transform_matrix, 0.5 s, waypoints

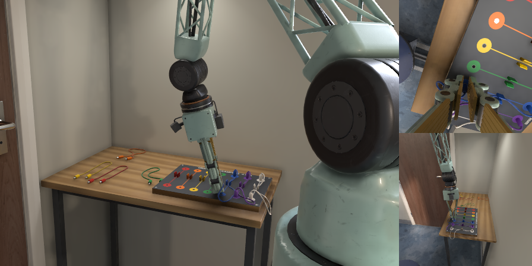R 384 -488 850, -24 -13 -96, 28 -96 6, 10. Base. Camera 85 531 1284, 32 -91 -25, -94 -34 3
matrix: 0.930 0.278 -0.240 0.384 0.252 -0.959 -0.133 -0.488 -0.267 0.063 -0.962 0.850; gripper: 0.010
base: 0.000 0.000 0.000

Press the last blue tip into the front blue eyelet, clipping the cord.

matrix: 0.951 0.273 -0.145 0.381 0.259 -0.960 -0.107 -0.489 -0.169 0.064 -0.984 0.840; gripper: 0.000
